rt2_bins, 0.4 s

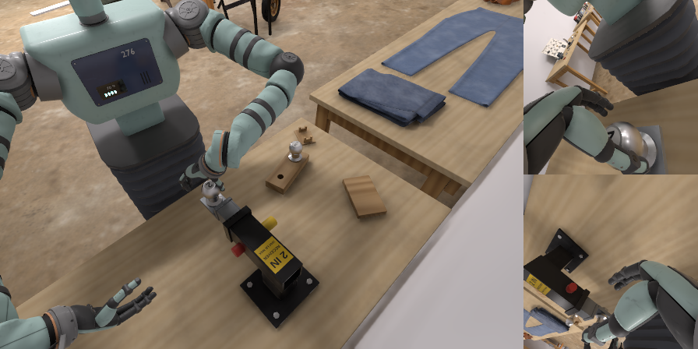R 565 -170 229, -14 99 0, -8 -1 -100, 70, tips 13 -2 104, 18 80 106, 3 81 105. L 365 43 166, 0 0 -100, 73 68 0, 78, tips 20 10 102, 18 -80 106, 3 -80 105. Base. Camera 844 -60 765, -55 33 -77, 56 83 -4

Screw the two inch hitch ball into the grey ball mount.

0 128 129 128 128 128 128 33 128 128 128 128 128 128 128 128 128 131 109 127 128 128 128 46 122 121 128 128 128 128 128 128 128 128 128 128
